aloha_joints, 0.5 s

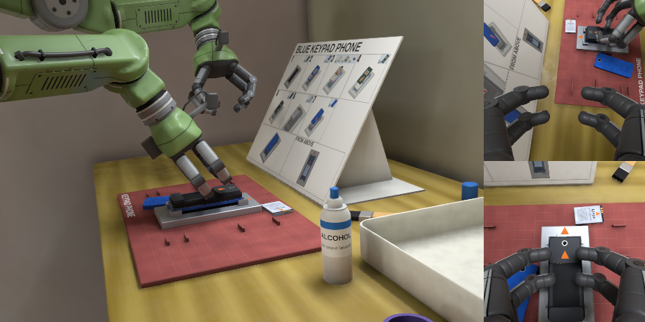R joints -33 -23 57 55 139 77 -71, 512 -9 49, 50 -3 -87, -6 -100 0, 28, tips 18 -22 130, 18 21 130, -18 21 129, -18 -20 129. L joints 13 28 30 35 75 -125 34, 616 189 149, 0 -53 -85, -100 1 0, 38, tips 18 27 130, 18 -27 131, -18 -27 130, -18 27 130. Torso joints 797. Camera 275 -785 275, 34 91 -22, 93 -36 -8
[0.226, 0.494, 0.528, 0.618, 1.314, -2.181, 0.601, 0.30, 0.018, 0.027, 0.130, 0.018, -0.027, 0.131, -0.018, -0.027, 0.130, -0.018, 0.027, 0.130, -0.569, -0.402, 0.993, 0.960, 2.435, 1.337, -1.235, 0.22, 0.018, -0.022, 0.130, 0.018, 0.021, 0.130, -0.018, 0.021, 0.129, -0.018, -0.020, 0.129, 0.797]

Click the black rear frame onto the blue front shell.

[0.225, 0.514, 0.510, 0.606, 1.307, -2.171, 0.593, 0.30, 0.018, 0.027, 0.130, 0.018, -0.027, 0.130, -0.018, -0.027, 0.131, -0.018, 0.027, 0.131, -0.570, -0.369, 0.938, 0.925, 2.442, 1.286, -1.192, 0.23, 0.018, -0.022, 0.131, 0.018, 0.022, 0.130, -0.018, 0.023, 0.133, -0.018, -0.025, 0.133, 0.796]
